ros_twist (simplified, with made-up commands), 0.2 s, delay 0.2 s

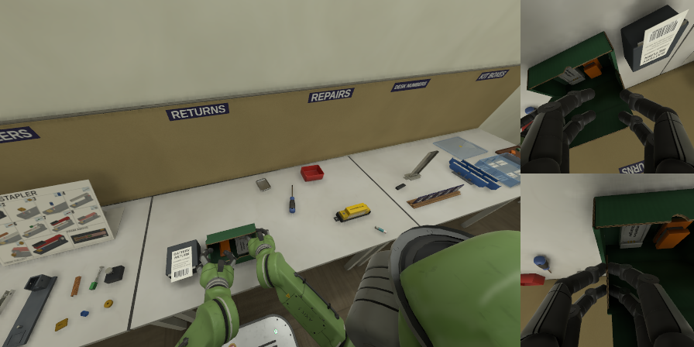R 423 -97 125, 73 -1 -68, 4 100 3, 0, tips 18 -6 145, 18 6 145, -18 6 146, -18 -6 145. L 361 59 175, 76 3 -65, 26 90 34, 35, tips 18 25 146, 18 -26 146, -18 -25 147, -18 25 146. Base. Camera 108 -23 807, 68 -20 -71, -28 -96 0

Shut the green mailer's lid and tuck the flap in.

right_twist: {linear: {x: 0.000, y: 0.000, z: 0.000}, angular: {x: 0.00, y: 0.00, z: 0.00}}
right_gripper: {position: 0.000}
right_thumb: {thumb_x: 0.000, thumb_y: 0.000, thumb_z: 0.000}
right_index: {index_x: 0.000, index_y: 0.000, index_z: 0.000}
right_middle: {middle_x: 0.000, middle_y: 0.000, middle_z: 0.000}
right_ring: {ring_x: 0.000, ring_y: 0.000, ring_z: 0.000}
left_twist: {linear: {x: 0.047, y: -0.070, z: 0.078}, angular: {x: 0.92, y: -0.08, z: -0.76}}
left_gripper: {position: 0.035}
left_thumb: {thumb_x: 0.000, thumb_y: 0.000, thumb_z: 0.000}
left_index: {index_x: 0.000, index_y: 0.000, index_z: 0.000}
left_middle: {middle_x: 0.000, middle_y: 0.000, middle_z: 0.000}
left_ring: {ring_x: 0.000, ring_y: 0.000, ring_z: 0.000}
cmd_vel: {linear: {x: 0.000, y: 0.000}, angular: {z: 0.00}}
